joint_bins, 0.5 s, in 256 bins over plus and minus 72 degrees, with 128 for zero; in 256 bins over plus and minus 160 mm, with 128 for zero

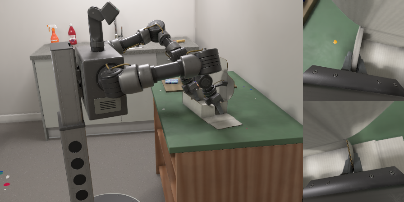R joints 102 19 -111 99 -66 -19 -12, 622 -142 21, 48 1 -88, 2 -100 0, 5. L joints 109 5 -121 99 -63 -12 2, 596 84 23, 45 6 -89, 1 -100 -6, 13. Torso joints 644. Base. Camera -154 -1461 652, 28 89 -35, 95 -31 -4

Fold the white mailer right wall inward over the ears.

141 129 132 130 119 151 131 41 129 128 129 128 128 130 128 31 129 128 128 128
